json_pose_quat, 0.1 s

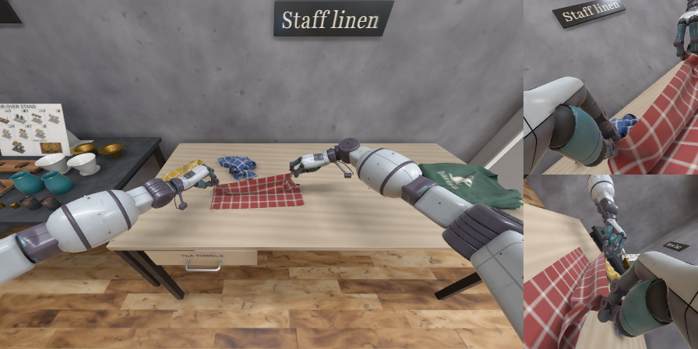R 856 -168 912, 34 43 -83, -20 90 39, 0, tips 22 70 145, 34 56 150, 5 68 154. L 807 224 897, 50 -35 -79, -66 45 -61, 0, tips 18 -52 153, 30 -62 155, 3 -62 154. Base. Head 0 40. Camera 200 0 1455, 76 0 -64, 0 -100 0
{"right": {"position": [0.856, -0.168, 0.912], "rotation": [0.194, -0.060, 0.956, 0.214], "gripper": 0.000, "thumb": [0.022, 0.070, 0.145], "index": [0.034, 0.056, 0.150], "middle": [0.005, 0.068, 0.154]}, "left": {"position": [0.807, 0.224, 0.897], "rotation": [0.145, -0.441, 0.838, -0.288], "gripper": 0.000, "thumb": [0.018, -0.052, 0.153], "index": [0.030, -0.062, 0.155], "middle": [0.003, -0.062, 0.154]}, "base": [0.000, 0.000, 0.000], "head": [0.000, 0.700]}

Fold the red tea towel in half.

{"right": {"position": [0.877, -0.168, 0.913], "rotation": [0.219, -0.065, 0.950, 0.213], "thumb": [0.026, 0.086, 0.135], "index": [0.029, 0.046, 0.144], "middle": [0.007, 0.056, 0.148]}, "left": {"position": [0.818, 0.224, 0.903], "thumb": [0.026, -0.091, 0.133], "index": [0.028, -0.035, 0.141], "middle": [0.007, -0.049, 0.148]}, "head": [0.000, 0.698]}
